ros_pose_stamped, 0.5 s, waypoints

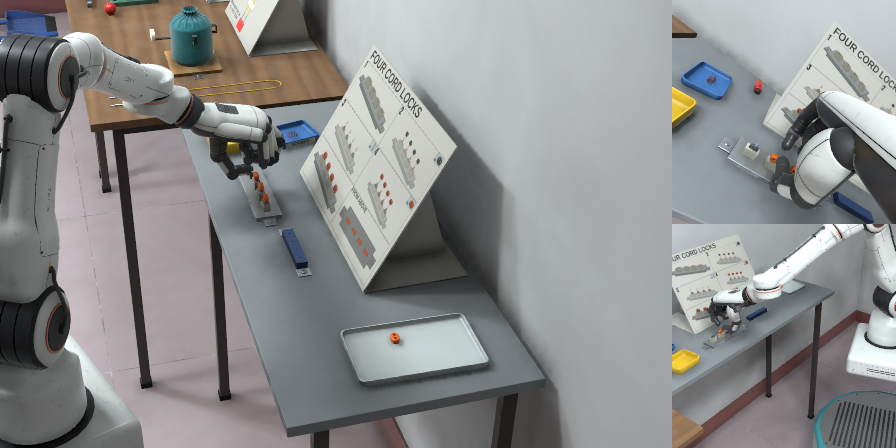R 639 294 44, 25 -8 -96, 91 -32 26, 2, tips 24 50 154, 25 84 156, 9 63 96, -14 59 84, -32 58 76. Base. Camera -268 -1226 1077, 49 68 -55, 82 -58 1
pose: {position: {x: 0.6393, y: 0.2943, z: 0.0444}, orientation: {x: 0.807, y: 0.575, z: 0.079, w: 0.107}}
gripper: {position: 0.0023}
thumb: {thumb_x: 0.0244, thumb_y: 0.0498, thumb_z: 0.1544}
index: {index_x: 0.0255, index_y: 0.0843, index_z: 0.1563}
middle: {middle_x: 0.0091, middle_y: 0.0627, middle_z: 0.0958}
ring: {ring_x: -0.0142, ring_y: 0.0591, ring_z: 0.0838}
little: {little_x: -0.0319, little_y: 0.0578, little_z: 0.0755}
base: {forward: 0.0000, left: 0.0000, turn_left: 0.000}

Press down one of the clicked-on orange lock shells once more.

pose: {position: {x: 0.6369, y: 0.2883, z: 0.0529}, orientation: {x: 0.807, y: 0.575, z: 0.079, w: 0.107}}
gripper: {position: 0.0027}
thumb: {thumb_x: 0.0245, thumb_y: 0.0500, thumb_z: 0.1545}
index: {index_x: 0.0255, index_y: 0.0838, index_z: 0.1561}
middle: {middle_x: 0.0091, middle_y: 0.0632, middle_z: 0.1020}
ring: {ring_x: -0.0142, ring_y: 0.0573, ring_z: 0.0925}
little: {little_x: -0.0305, little_y: 0.0560, little_z: 0.0832}
